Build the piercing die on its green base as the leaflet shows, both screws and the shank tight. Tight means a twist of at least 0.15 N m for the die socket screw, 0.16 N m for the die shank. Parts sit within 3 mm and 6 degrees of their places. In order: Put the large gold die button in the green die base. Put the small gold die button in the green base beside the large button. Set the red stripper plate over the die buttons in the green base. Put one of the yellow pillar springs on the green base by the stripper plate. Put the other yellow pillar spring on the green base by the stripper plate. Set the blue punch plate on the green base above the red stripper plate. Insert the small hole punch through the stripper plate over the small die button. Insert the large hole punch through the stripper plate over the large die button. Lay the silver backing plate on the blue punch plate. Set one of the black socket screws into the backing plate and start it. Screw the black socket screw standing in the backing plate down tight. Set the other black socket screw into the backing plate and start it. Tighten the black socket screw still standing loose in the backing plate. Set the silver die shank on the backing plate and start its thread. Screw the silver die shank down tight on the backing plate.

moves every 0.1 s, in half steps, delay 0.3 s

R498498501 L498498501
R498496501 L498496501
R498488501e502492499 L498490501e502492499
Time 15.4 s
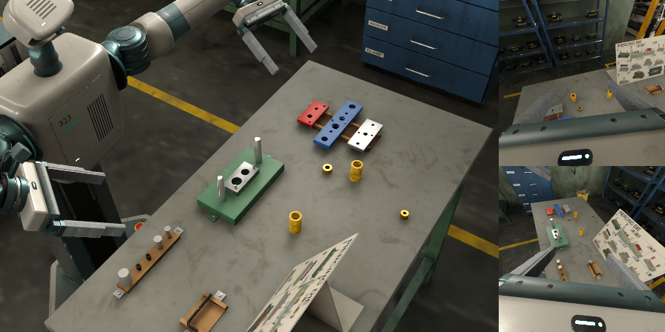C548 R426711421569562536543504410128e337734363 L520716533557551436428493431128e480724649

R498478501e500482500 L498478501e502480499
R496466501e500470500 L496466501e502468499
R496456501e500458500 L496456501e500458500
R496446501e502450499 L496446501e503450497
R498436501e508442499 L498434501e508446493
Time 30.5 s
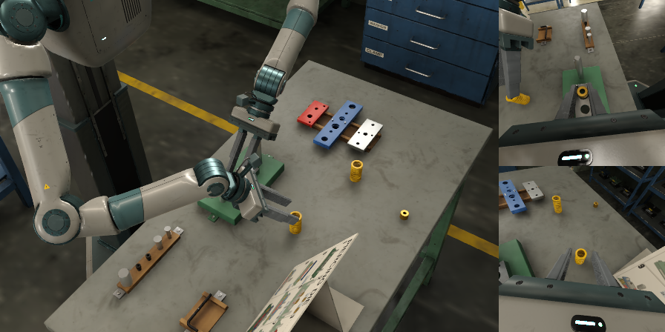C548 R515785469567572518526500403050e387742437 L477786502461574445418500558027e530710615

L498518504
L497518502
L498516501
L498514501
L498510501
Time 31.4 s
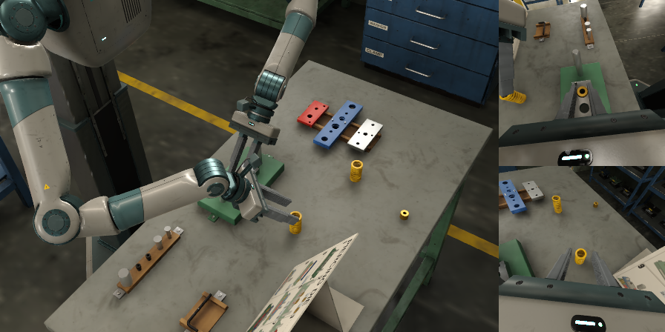C548 R515785469567572518526500403050e387742437 L477790502461574445418500558027e529712615

L498498501500500500510
L498498501500500500508
hold
hold
hold
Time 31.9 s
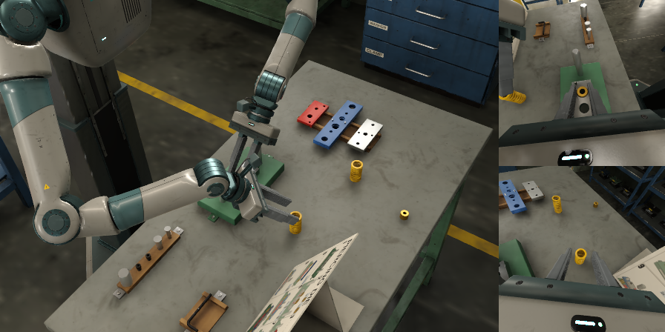C548 R515785469567572518526500403050e387742437 L477791502461574445418500558035e529712615

hold
L512484497500496500500
L531472492500488500500
L568468484503478501500
L598476479504468500500e510478508
L625482472504460500500e509480503
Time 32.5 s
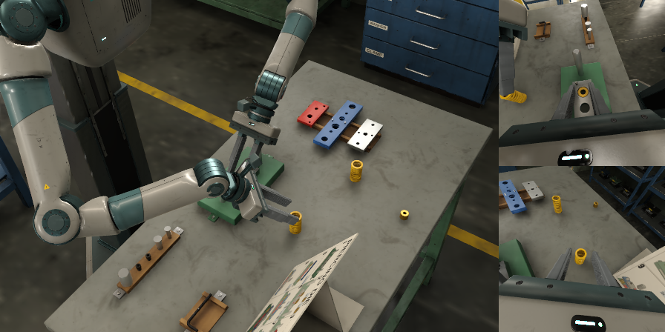C548 R515785469567572518526500403050e387742437 L479789501462574444417500556035e529711616

L634488471504456500503
L638490470504456500500
L640492469506454498500
L641494471506454498500e504494481
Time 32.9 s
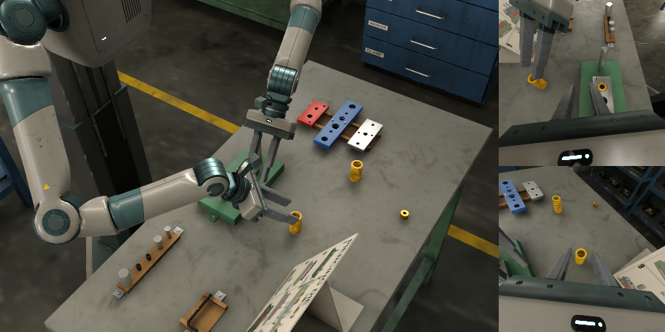C548 R515785469567572518526500403050e387742437 L497786497473575440408499539038e531708617

L640496469506454498500
L641498471506456498500
L641500471506456498503
L641500471504454500500
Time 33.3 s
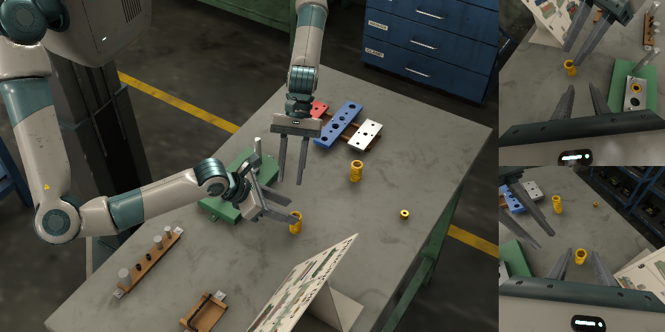C548 R515785469567572518526500403050e387742437 L520785492489577438401498514038e531707615

L639500472504454500500e502498448
L637502473506454498500
L638502475506456498500
L639504472506456498500
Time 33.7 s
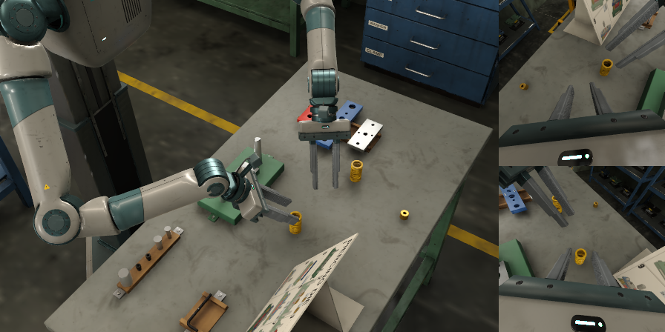C548 R515785469567572518526500403050e387742437 L543785487504579439401497490041e531708609

L637506473506456498500
L633510473505456497500
L627512475505458497500
L610516479505464497500
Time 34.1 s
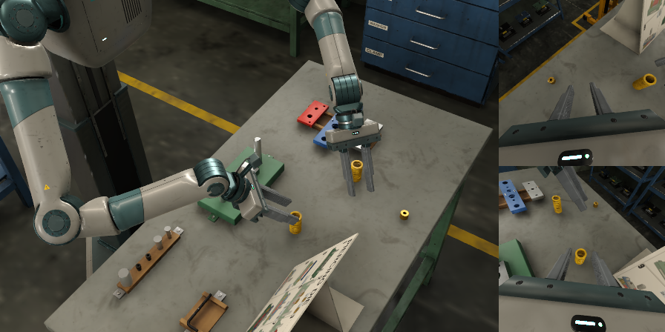C548 R515785469567572518526500403050e387742436 L566786482518582445406497466041e531707598

L588520481503470498500
L556522487
L530522490501490497500
L509516496501496497500
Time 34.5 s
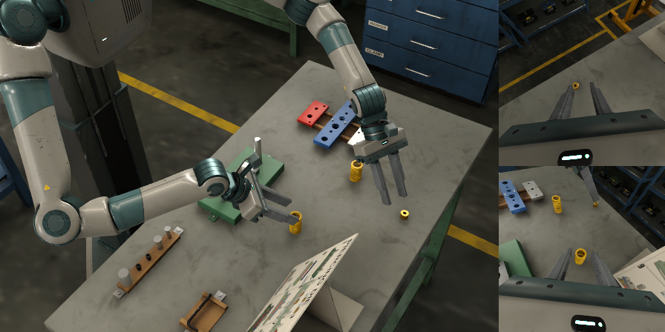C548 R515785469567572518526500403050e387742436 L585789478529583452415499447041e528707583

L502508499
hold
hold
hold
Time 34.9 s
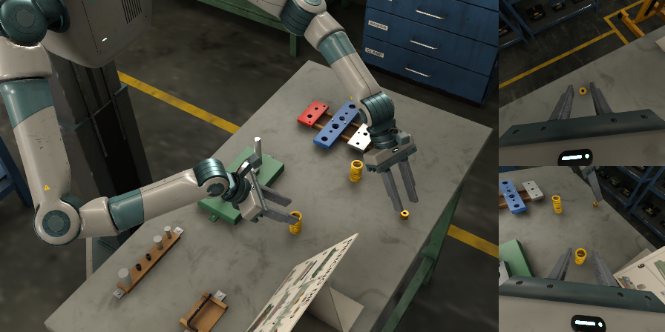C548 R515785469567572518526500403050e387742436 L589792477531583454418499443041e526709578

L499516498
L502532496
L503540493
L503532493
L501520497
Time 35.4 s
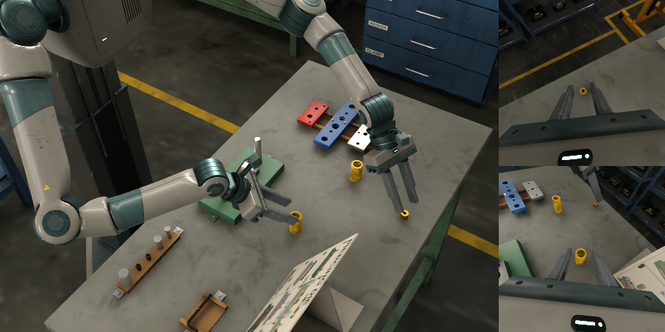C548 R515785469567572518526500403050e387742436 L590794476532583454418500443041e525710575

hold
hold
hold
L496496505500500500470
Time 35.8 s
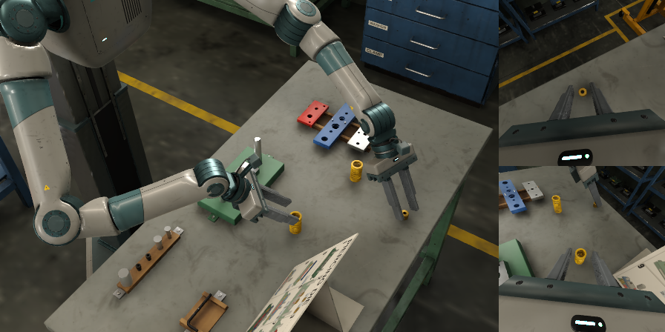C548 R515785469567572518526500403050e387742436 L590799475532583454418500443041e522712571

hold
hold
L497496502
hold
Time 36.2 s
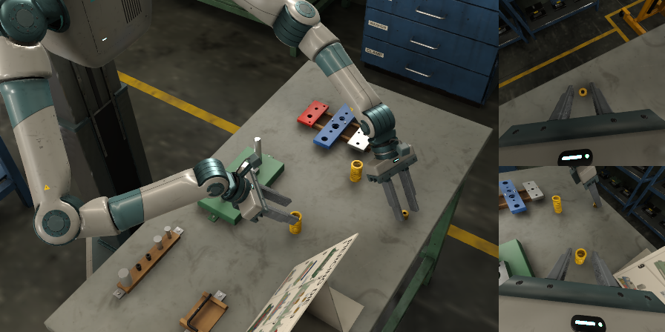C548 R515785469567572518526500403050e387742436 L591800475532583454418500443021e521712570

hold
hold
hold
hold
L495494503
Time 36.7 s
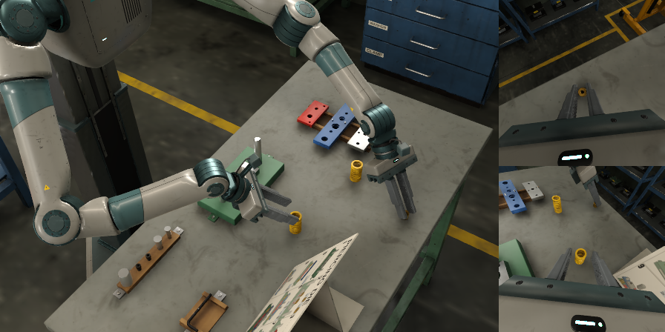C548 R515785469567572518526500403050e387742436 L591800475532583454418500443021e521712570

hold
L496494505
hold
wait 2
L478482507500506500500
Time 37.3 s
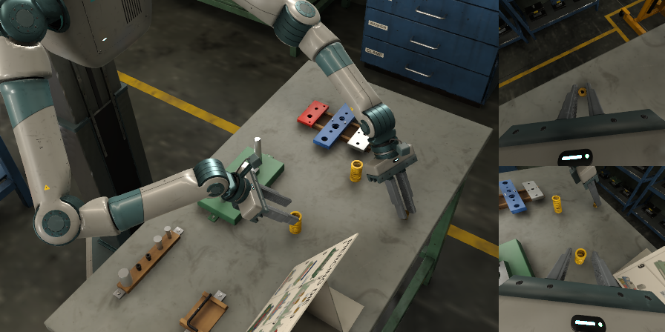C548 R515785469567572518526500403050e387742436 L590800475532583454418500443021e522712571

L457470514500512500500
L424460526500524500500
L394460535500534500500
L372462542500540500500e534484611
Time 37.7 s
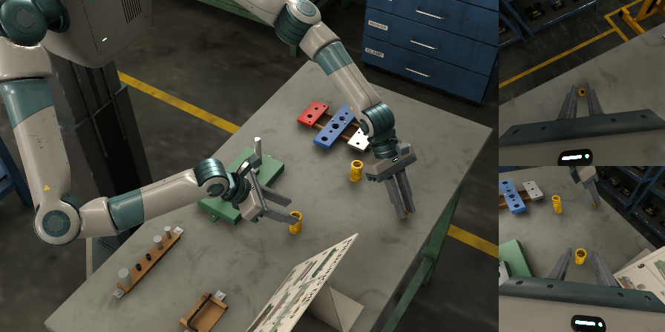C548 R515785469567572518526500403050e387742436 L588798476531583453417500445021e523711575

L364466543499544503500
L359468544499546503500
L358472542499546503500
L356474543501546502500
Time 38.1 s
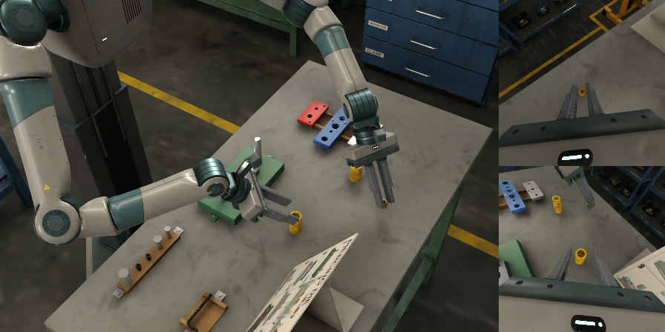C548 R515785469567572518526500403050e387742436 L571792481522583448407501462021e530709593

L357474545501546502500
L357474545501546502500e509482554
L357476545501546502500e509480547
L359476544499546503500
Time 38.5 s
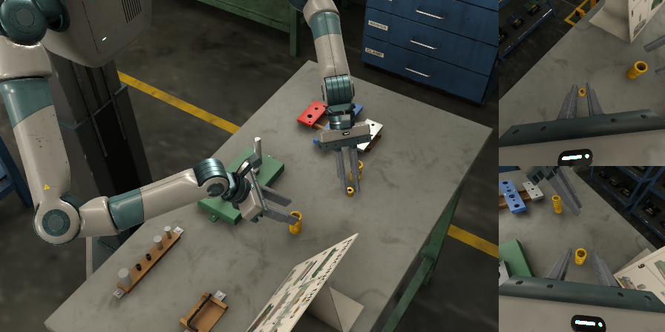C548 R515785469567572518526500403050e387742437 L549787488509583444401501486021e531707607

L360478545501546502500
L358480546501546502500
L357482547501548502500
L357484547501548502500e503490515
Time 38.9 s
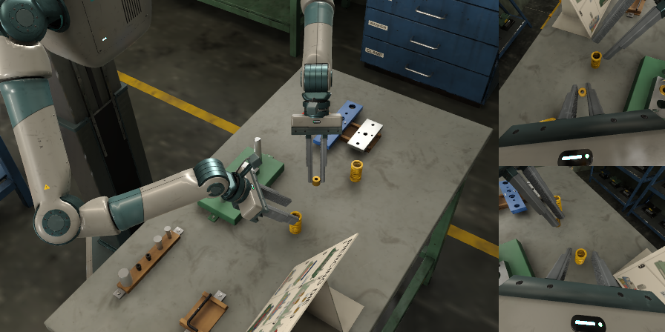C548 R515785469567572518526500403050e387742436 L526784495495583444401501511021e533704615

L357486547501546502500e503490508
L360488545501546502500
L367496545501544502500
L391508537501536502500
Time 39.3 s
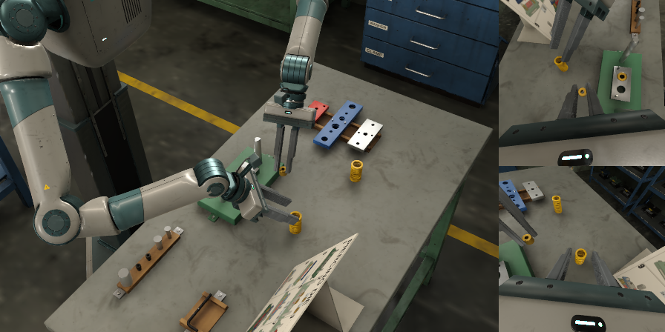C548 R515785469567572518526500403050e387742436 L504781503481583448407501536021e533703619

L417522530499528503500
L450530518
L473530510
hold
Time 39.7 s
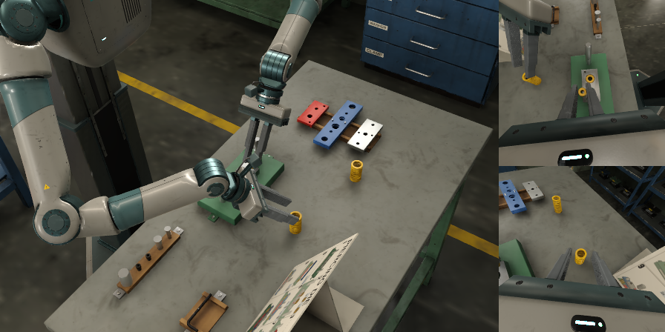C548 R515785469567572518526500403050e387742437 L486782509470583453416500555021e532704618

L496508500
hold
hold
hold
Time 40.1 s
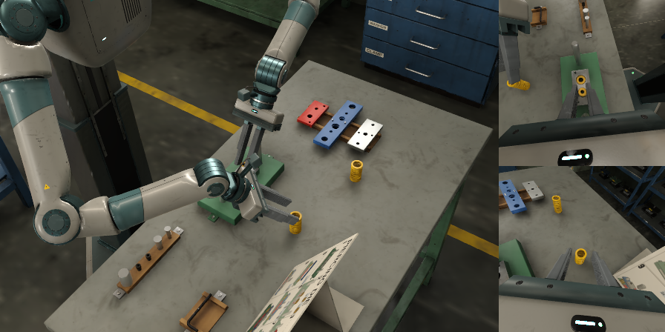C548 R515785469567572518526500403050e387742437 L483786510467583454418500558021e531707618

hold
hold
L498500501
L500500500
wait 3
L497506499
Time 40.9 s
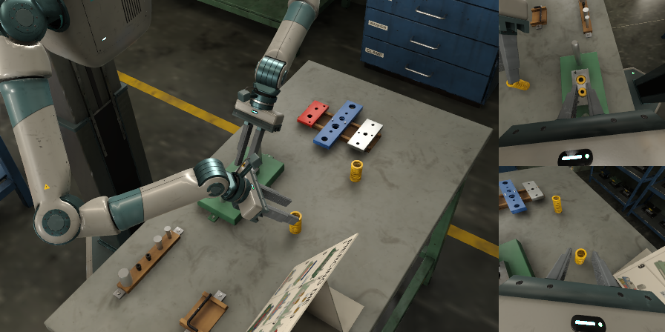C548 R515785469567572518526500403050e387742437 L483786510467583454418500558021e531707618

L497512499
L497518499
L498518501e499504491
L498516501
L498514501
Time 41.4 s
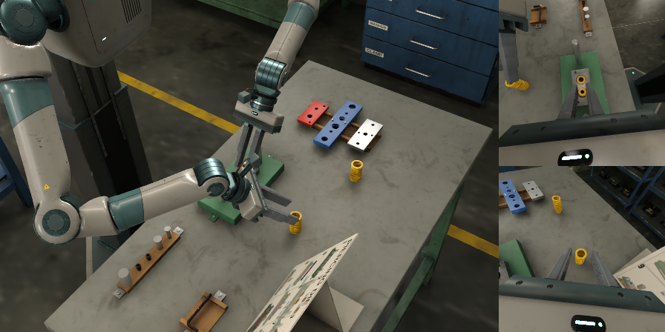C548 R515785469567572518526500403050e387742437 L483788510467583454418500558021e531708618

hold
hold
hold
hold
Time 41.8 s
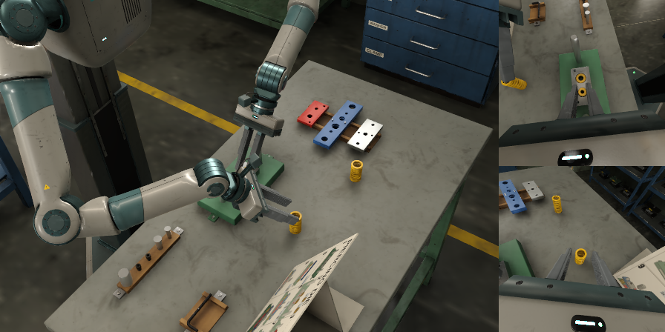C548 R515785469567572518526500403050e387742436 L483791510467583454418500558021e530709617

L498500501502500499510
L498498501502500499508
L498498501
hold
hold
